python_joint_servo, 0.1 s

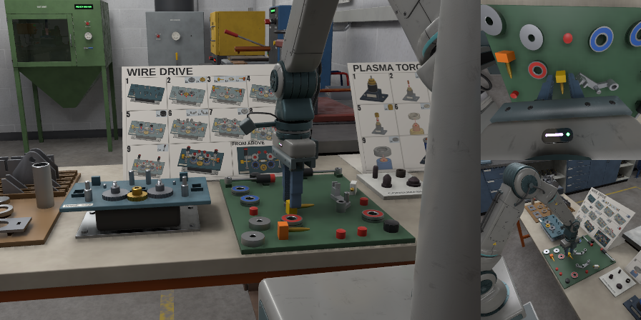R joints -14 36 -7 110 7 35 -91, 534 75 43, -1 0 -100, 100 7 -1, 29. Torso joints 540. Base. Camera -304 320 358, 95 -17 -27, -17 -98 -1
arm.servo_j([-0.252, 0.636, -0.123, 1.915, 0.129, 0.608, -1.591])
arm.gripper.move(0.029)
torso.move(0.540)
base.move(0.000, 0.000, 0.000)

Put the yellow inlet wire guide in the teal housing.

arm.servo_j([-0.255, 0.654, -0.127, 1.917, 0.142, 0.587, -1.602])
